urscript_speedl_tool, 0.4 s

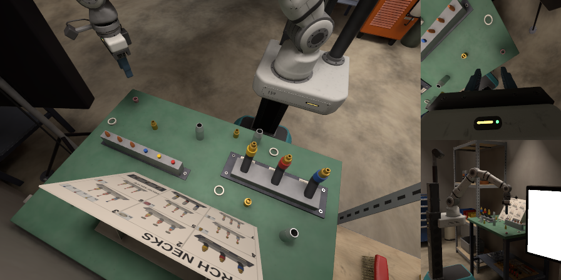R -272 415 536, 1 100 0, -58 0 81, 45. Base. Camera 609, 1 84 54, 100 -1 0

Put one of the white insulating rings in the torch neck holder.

speedl(in_tool([0.174, -0.004, 0.144, -0.01, -0.02, 0.49]), a=5)
rq_move(151)
set_base([0.000, 0.000, 0.000])
